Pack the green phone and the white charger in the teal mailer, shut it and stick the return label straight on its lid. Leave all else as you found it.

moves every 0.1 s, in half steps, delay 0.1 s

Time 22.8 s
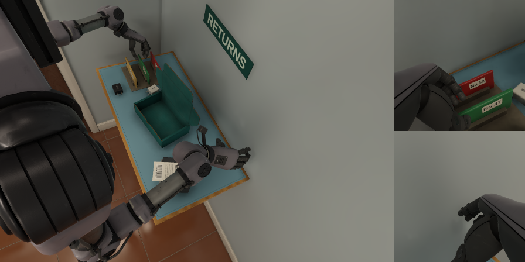C559 R555683343542564564589485457096t515488623i526605624m505606625r484606622l460602603e458653261 L455704467514595472410500456024t515471624i522434625m505433625r488434622l468432610e385638405

L503538495t500501500i500500501
L502526496
L500514497i500499500
hold
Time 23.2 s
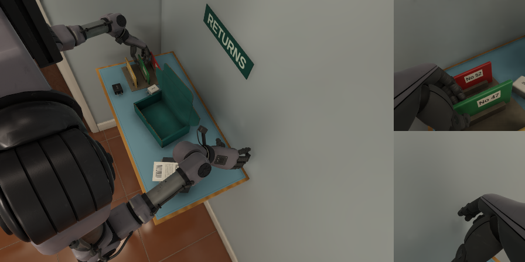C559 R555683343542564564589485457096t515488623i526605624m505606625r484606622l460602603e458653261 L456711466514595472410500456022t515471624i522434626m505434625r488434622l468433610e389639404

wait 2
Li500501500m500502500r500501500l501502500
Lt500496500i500504500m500505500r500505500l501506500
hold
Li500504500m500505500r500505500l501506500
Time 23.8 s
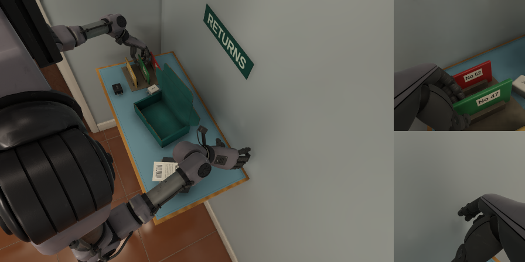C559 R555683343542564564589485457096t515488623i526605624m505606625r484606622l460602603e458653261 L456712466514595472410500456021t515471624i522435625m505436625r488435622l468435610e390639404

Lt500497500i500504500m500505500r500505500l501506500
Li500504500m500505500r500505500l501506500
Lt500497500i500504500m500505500r500505500l501506500
Lt500497500i500504500m500505500r500505500l501505500
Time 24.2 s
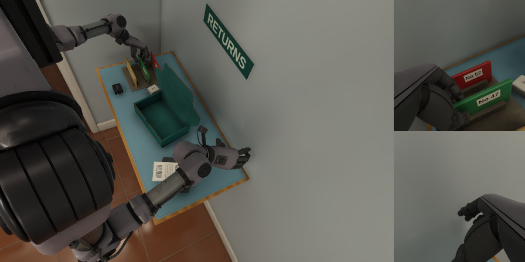C559 R555683343542564564589485457096t515488623i526605624m505606625r484606622l460602603e458653261 L456712466514595472410500456010t515467624i522440625m505442625r488442622l470443610e389639404

Lt500497500i500504500m500499500r500505500
Lt500501500i500505500r500501500
Li500505500
Lt500495499i500502499m500502499r500502499l501503499
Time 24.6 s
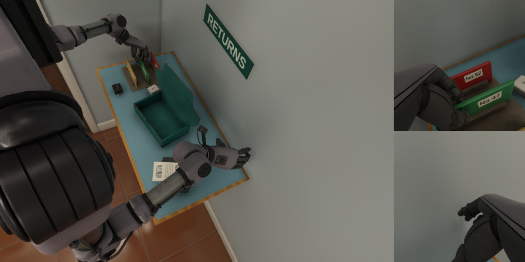C559 R555683343542564564589485457096t515488623i526605624m505606625r484606622l460602603e458653261 L456712466514595472410500456007t515466624i521445625m505443626r489445622l471446610e390639404

Lt501483495i500506497m500506498r500503499
Lt503474490i499512494m500508497r500504498l500503499
L500498500t503472488i499514494m500507497r500505498l500504499
L500486500500498500500i499514494m500507497
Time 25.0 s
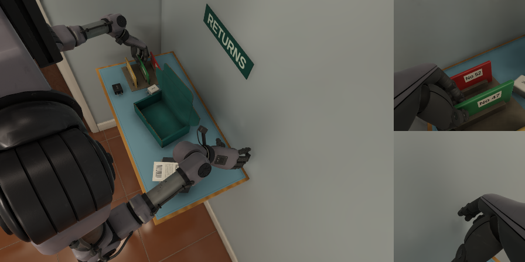C559 R555683343542564564589485457096t515488623i526605624m505606625r484606622l460602603e458653261 L456712466514595472410500456004t515464624i521446625m505445625r489446622l471447610e390639404

L498468501
L498446501l500504499
L500430500t504473488l500504499
L498432494501496502500
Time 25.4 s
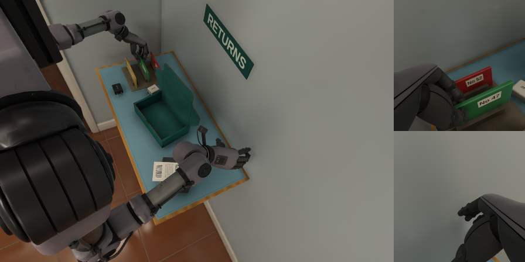C559 R555683343542564564589485457096t515488623i526605624m505606625r484606622l460602603e458653261 L456705466514595472410500455003t515464624i521446625m505446625r489447622l471448610e386639404

L498444486505494503500i499516493l499501500
L497460469512488505500
L496472451518480503500
L494476440522474498500
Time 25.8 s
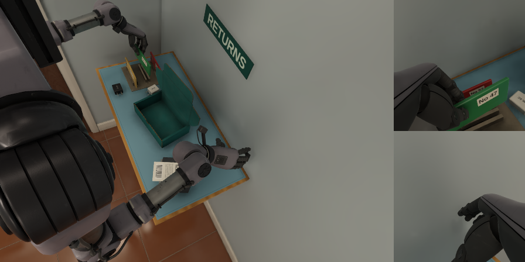C559 R555683343542564564589485457096t515488623i526605624m505606625r484606622l460602603e458653261 L455693463512597478413500451003t516463624i521445625m505446625r489448621l471450609e376639400

L491474440525474492500
L487474441525474487500
L481480440526476484500
L477490441525482479500
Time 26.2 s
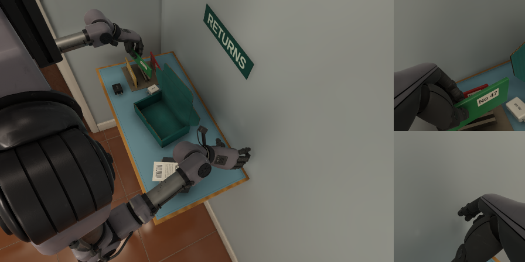C559 R555683343542564564589485457096t515488623i526605624m505606625r484606622l460602603e458653261 L454688451519598499424514436003t516463624i521445625m505446625r489448621l471450609e365643382

L475498442525488477500
L478510445524496472500r500502499l499500500
L484520446521504469500m500507496l499500500
L486524449518510469500l499501500
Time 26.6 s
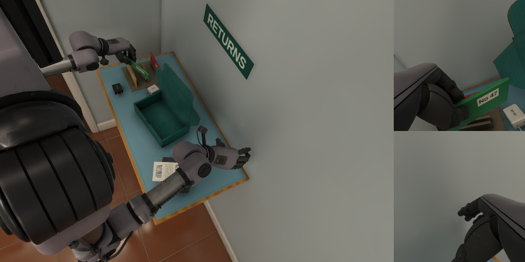C559 R555683343542564564589485457096t515488623i526605624m505606625r484606622l460602603e458653261 L449687439535592519435538434003t516463624i521445625m505446625r489448621l471450609e356644361

L489524452517512467500l499501499
L490522454517512467500l499501499
L490520451517514467500m500507497l499501500
L496516446516518469500l498500500
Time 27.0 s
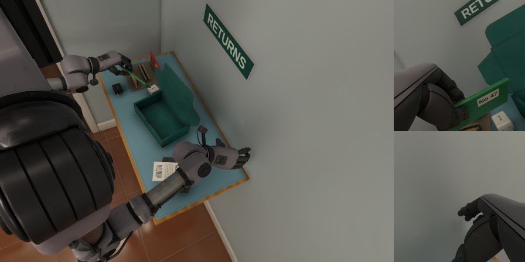C559 R555683343542564564589485457096t515488623i526605624m505606625r484606622l460602603e458653261 L448691429556578527442560446002t516463624i521445625m505446624r489448621l471450609e353642349

L510516440514520473500l498501500
L534512432510524478500l499501500
L559508427506526485500l498501500
L578502432501526494500m500507496l498502500
